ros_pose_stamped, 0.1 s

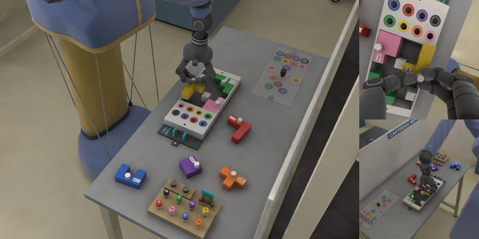R 534 -19 930, -1 -9 -100, -89 -45 5, 3, tips 0 -15 158, 15 12 160, -15 8 160. Base. Camera 1201 -902 1916, -43 52 -74, 76 65 1
pose: {position: {x: 0.5341, y: -0.0194, z: 0.9303}, orientation: {x: 0.850, y: -0.524, z: 0.018, w: 0.042}}
gripper: {position: 0.0030}
thumb: {thumb_x: 0.0000, thumb_y: -0.0151, thumb_z: 0.1581}
index: {index_x: 0.0152, index_y: 0.0125, index_z: 0.1602}
middle: {middle_x: -0.0152, middle_y: 0.0083, middle_z: 0.1598}
base: {forward: 0.0000, left: 0.0000, turn_left: 0.000}

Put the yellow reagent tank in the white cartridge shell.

pose: {position: {x: 0.5337, y: -0.0190, z: 0.9252}, orientation: {x: 0.848, y: -0.528, z: 0.016, w: 0.046}}
gripper: {position: 0.0000}
thumb: {thumb_x: 0.0000, thumb_y: -0.0081, thumb_z: 0.1547}
index: {index_x: 0.0152, index_y: 0.0016, index_z: 0.1539}
middle: {middle_x: -0.0152, middle_y: 0.0061, middle_z: 0.1592}
